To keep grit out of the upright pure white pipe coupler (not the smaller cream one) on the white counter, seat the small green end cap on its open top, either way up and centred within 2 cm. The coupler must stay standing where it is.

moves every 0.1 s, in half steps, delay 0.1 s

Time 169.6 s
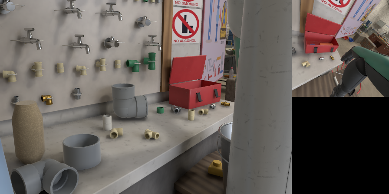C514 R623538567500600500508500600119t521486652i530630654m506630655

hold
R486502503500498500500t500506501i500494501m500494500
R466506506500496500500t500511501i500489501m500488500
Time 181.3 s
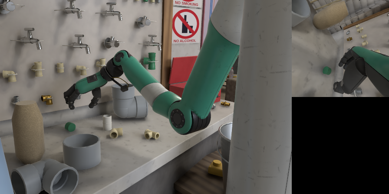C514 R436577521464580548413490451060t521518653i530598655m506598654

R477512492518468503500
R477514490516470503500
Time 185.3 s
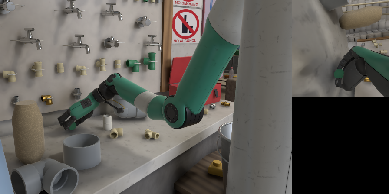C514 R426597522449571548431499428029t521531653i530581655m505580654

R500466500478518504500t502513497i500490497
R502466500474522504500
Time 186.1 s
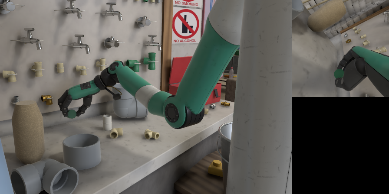C514 R427583521458585532413472459028t521531653i530581655m506580655

R512468503472522504500
R514470503472524504500
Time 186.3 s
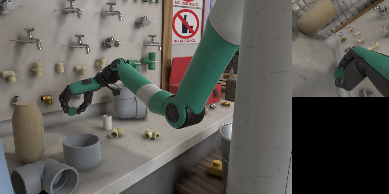C514 R428580521459587528411468467028t521531653i530581655m506579654

R516474505472524504500
R519474507472522504500
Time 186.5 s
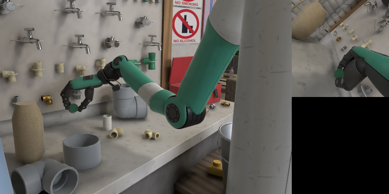C514 R430576521460589521409463483028t521531653i530581655m505579654

R523476508472522504500
R525480508472524504500
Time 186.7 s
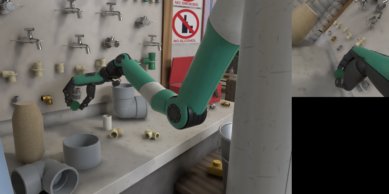C514 R432574521460590516408461491028t521531653i530581655m505579654

R527484508472524502500
R529488510472522502500
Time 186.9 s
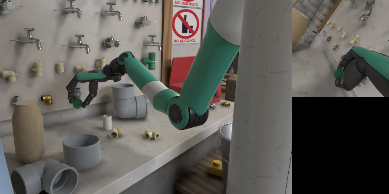C514 R435571522459591508409459507028t521531653i530581655m505579654

R531490512472522504500
R531492512472524504500
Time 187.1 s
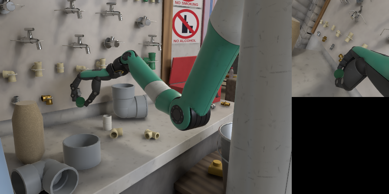C514 R439570523459591502411459519028t521531653i530581655m505579654

R531494510472524502500
R531498512472522502500
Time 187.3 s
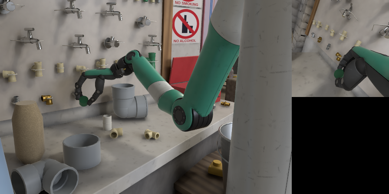C514 R441569524457590497413460529028t521531653i530581655m505579654

R531500512472522504500
R533500512474522504500
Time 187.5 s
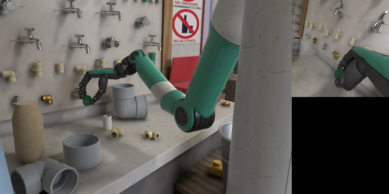C514 R445569525455589490418464543028t521531653i530581655m505579654

R533500512474524502500
R531502512472524502500
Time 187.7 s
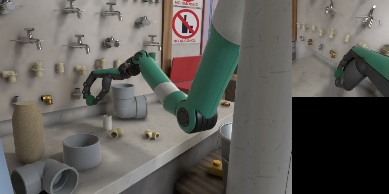C514 R449569526453587485422467554028t521531653i530581655m505579654

R533502512472522504500
R533502512472522504500
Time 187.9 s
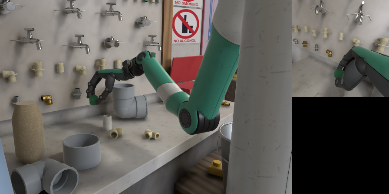C514 R452569527450584480428473564028t521531653i530581655m505579654

R533502512472524502500
R531504512472524502500t503516496m501498499
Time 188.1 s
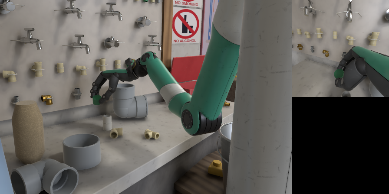C514 R456569528446581475435479573028t521531653i530581655m505579654

R533504512472522502500
R533502512474522502500
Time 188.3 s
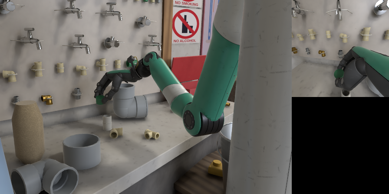C514 R458569529444578473440485579028t521531653i530581655m505579654

R529502510476520502500
R523502508480516503500
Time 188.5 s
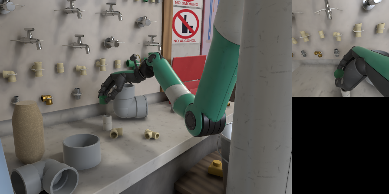C514 R463569530440574469449494586028t521532653i530581655m506580654

R512500503488510501500
R504500500
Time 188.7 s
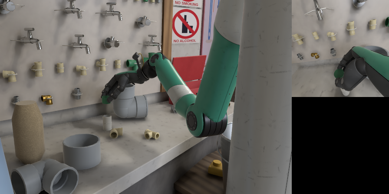C514 R464570531437571468453499588028t521532653i530581655m506580654

hold
hold
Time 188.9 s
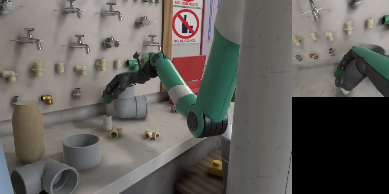C514 R465570531437571467454500589028t521532653i530581655m506580654

R498532500
R496560500
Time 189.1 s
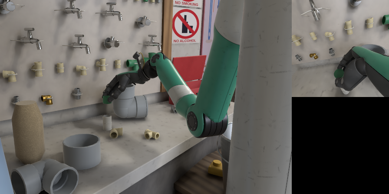C514 R465570531437571468454500589028t521532653i530581655m506580654

R496562500
R498546500
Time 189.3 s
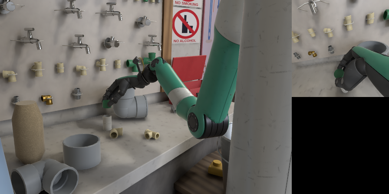C514 R464576531437571467454501589028t521532653i530581655m506580654

R500532500
R500520500
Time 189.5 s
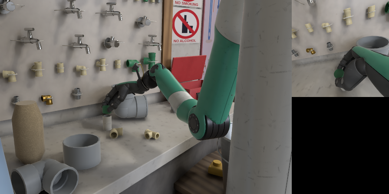C514 R464582531437571467454500589028t521532653i530581655m506580654

hold
R500502500
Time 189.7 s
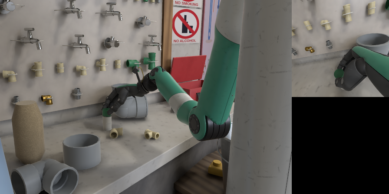C514 R464584531437571467454500589028t521532653i530581655m506580654

hold
Rt502515497i500487496
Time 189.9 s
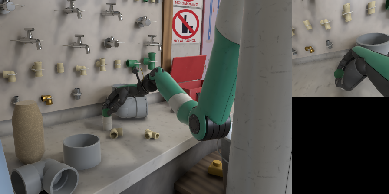C514 R464584531437571467454500589028t521532653i530581655m506580654

Rt502511498i500490497
Rt501504499i500497499m500499500
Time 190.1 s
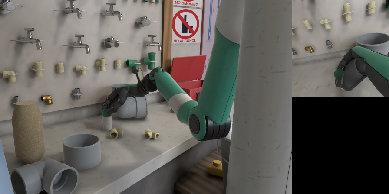C514 R464584531437571467454500589028t522532653i530581655m506580654

R500498500t500499500i499501500m500501500
Ri499501500m500502500
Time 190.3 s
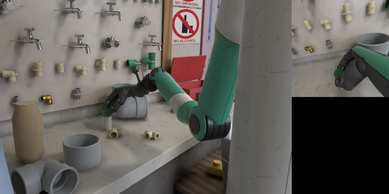C514 R464584531437571467454500589030t522531653i530582655m506580654

R500496500t500499500i500502500m500502500
R500496500t500498500i500502500m500503500
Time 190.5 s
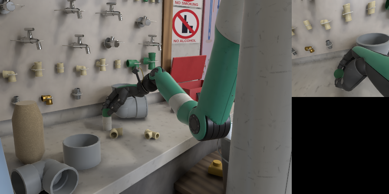C514 R464584531437571467454500589032t522530653i529583655m506581654

R500492500t500495500i500507500m500506500
R500480500t500490499i500511499m500511500
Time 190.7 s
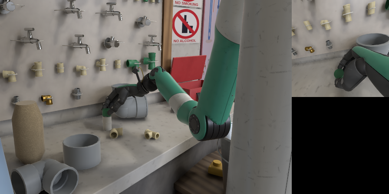C514 R464584531437571467454500589033t521529653i530584655m506582654

R500462500t500487500i500514499m500515500
R502440498t500492500
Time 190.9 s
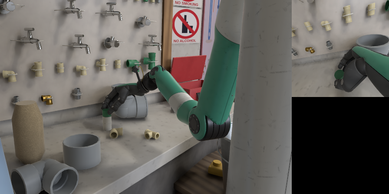C514 R464582531437571468454500589044t521525653i530590655m506588654

R504422496i500505500
R507414489i500501500
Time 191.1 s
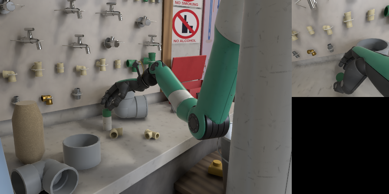C514 R465573530437571468454500589061t521517653i530599654m506598654

R511414481
R512430475
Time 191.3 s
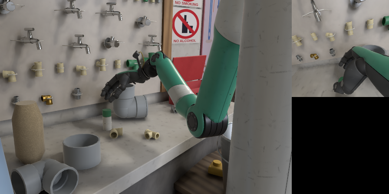C514 R465566529437571468455500589062t521517653i530600655m506599654

R512448475
R509472483
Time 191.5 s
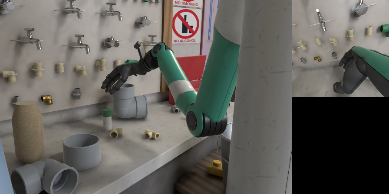C514 R466558527437571468455500589062t521517653i530600655m506599654

hold
hold
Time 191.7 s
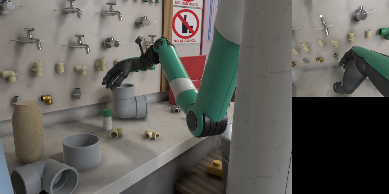C514 R468554524437571468455500589062t521517653i530600655m506599654

hold
R500498500
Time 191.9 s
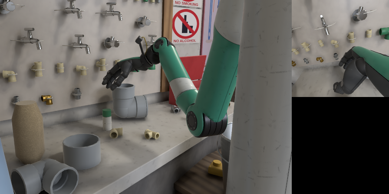C514 R468555524437571468454500589062t521517653i530600655m506599654

hold
hold
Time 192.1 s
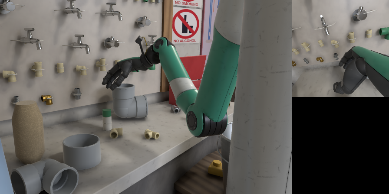C514 R468554524437571468454500589062t521517653i530600655m506599654

hold
hold
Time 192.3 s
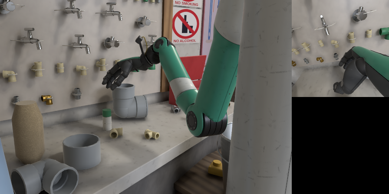C514 R468554524437571468454500589062t521517653i530600655m506599654

hold
hold
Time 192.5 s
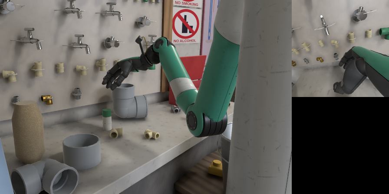C514 R468554524437571467454500589062t521517653i530600655m506599654

hold
hold
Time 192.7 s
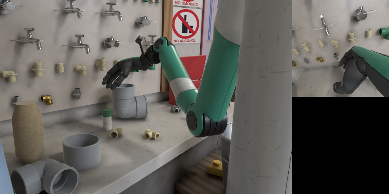C514 R468554524437571467454500589062t521517653i530600655m506599654

hold
hold
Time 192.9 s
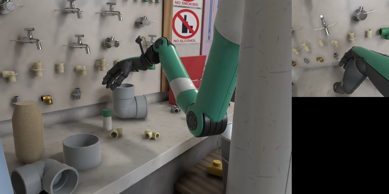C514 R468554524437571467454500589062t521517653i530600655m506599654

done
